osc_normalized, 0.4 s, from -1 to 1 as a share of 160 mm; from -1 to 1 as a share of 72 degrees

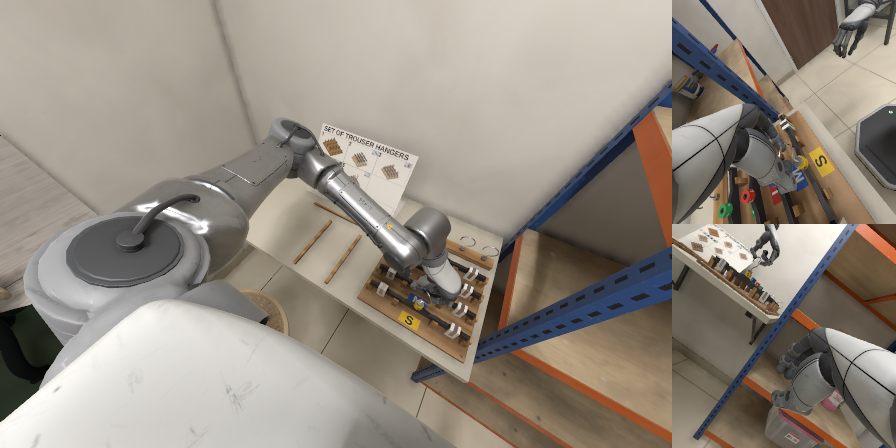R 98 -330 812, 49 5 -87, 87 7 50, 26, tips 15 30 134, 25 71 135, 6 72 136, -11 72 131. L 444 -30 1000, 1 16 -99, 0 99 16, 6, tips 17 -34 122, 18 -67 124, 7 -47 80, -11 -43 71. Base. Head 33 51. Camera 117 41 1593, 53 34 -78, 55 -84 0

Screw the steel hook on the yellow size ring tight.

[0.000, -0.002, -0.001, 0.000, 0.000, 0.000, 0.50, 0.000, 0.000, 0.000, 0.000, 0.000, 0.000, 0.000, 0.000, 0.000, 0.000, 0.000, 0.000, -0.002, -0.010, 0.001, -0.001, -0.001, -0.653, 0.88, 0.000, 0.000, 0.000, 0.000, 0.000, 0.000, 0.000, 0.000, 0.000, 0.000, 0.000, 0.000, 0.000, 0.000, 0.000, 0.000, 0.000]
